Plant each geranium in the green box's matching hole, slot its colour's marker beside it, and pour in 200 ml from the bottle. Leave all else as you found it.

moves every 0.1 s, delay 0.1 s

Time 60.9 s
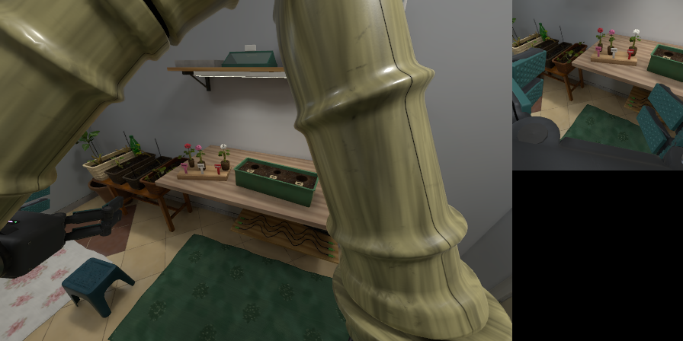C531 R417556316484529594596528507109e509467312 E472531

R514512545498488495500e543511543
R514512549498485496500e552514545
R515512548498484496500e557517544
R515512547498484496500e560521541
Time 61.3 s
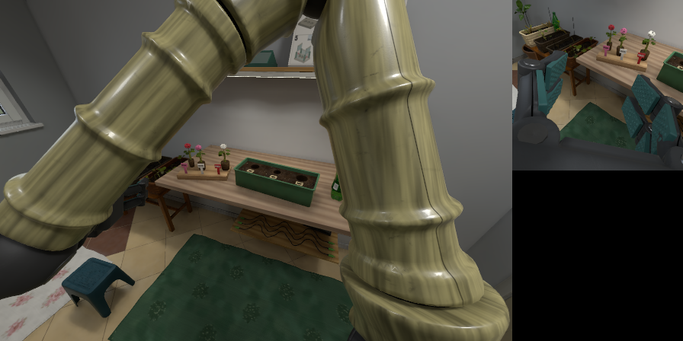C531 R422561335470532590595523524078e526471328 E472531

R515512549498484495500e564525539
R516512550499485495500e564528535
R516512549499485496500e564532531
R515512548499486496500e562533526
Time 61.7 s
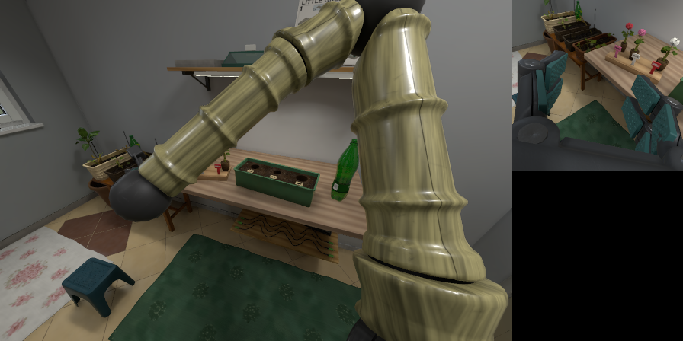C531 R428565354454537581589518542078e553482346 E472531

R515511549500486496500
R515512549500487497500
R516512549500488497500
R516512550500488497500
